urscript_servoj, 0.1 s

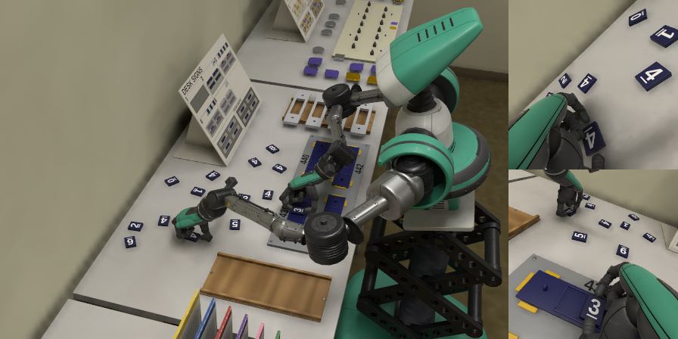R joints 79 16 -90 123 26 -88 110, 378 137 799, -2 37 -93, 100 2 -1, 20, tips 17 22 107, 17 70 108, 6 45 63, -10 42 56, -22 42 51. L joints 92 60 -89 88 66 -47 31, 646 306 779, 0 1 -100, -99 11 0, 30, tips 15 -16 107, 16 -78 107, 6 -44 74, -10 -41 66, -22 -39 59. Torso joints 158. Base. Camera 118 1476 2023, 22 -76 -62, -96 -28 0
servoj([1.3817, 0.2769, -1.5677, 2.1524, 0.4551, -1.5349, 1.9263]) # right
rq_move(201) # right
set_thumb([0.017, 0.022, 0.107]) # right
set_index([0.017, 0.070, 0.108]) # right
set_middle([0.006, 0.045, 0.063]) # right
set_ring([-0.010, 0.042, 0.056]) # right
set_little([-0.022, 0.042, 0.051]) # right
servoj([1.6070, 1.0483, -1.5597, 1.5394, 1.1454, -0.8227, 0.5382]) # left
rq_move(175) # left
set_thumb([0.015, -0.016, 0.107]) # left
set_index([0.016, -0.078, 0.107]) # left
set_middle([0.006, -0.044, 0.074]) # left
set_ring([-0.010, -0.041, 0.066]) # left
set_little([-0.022, -0.039, 0.059]) # left
set_torso([0.158])
set_base([0.000, 0.000, 0.0000])

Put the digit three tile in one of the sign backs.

servoj([1.3973, 0.2438, -1.5858, 2.1381, 0.4443, -1.5854, 1.9138]) # right
rq_move(241) # right
set_thumb([0.017, 0.030, 0.105]) # right
set_index([0.018, 0.061, 0.105]) # right
set_middle([0.006, 0.045, 0.064]) # right
set_ring([-0.010, 0.042, 0.057]) # right
set_little([-0.021, 0.042, 0.051]) # right
servoj([1.6062, 1.0455, -1.5599, 1.5375, 1.1430, -0.8225, 0.5399]) # left
rq_move(176) # left
set_thumb([0.016, -0.015, 0.107]) # left
set_index([0.016, -0.078, 0.108]) # left
set_little([-0.021, -0.039, 0.059]) # left
set_base([0.000, 0.000, -0.0002])
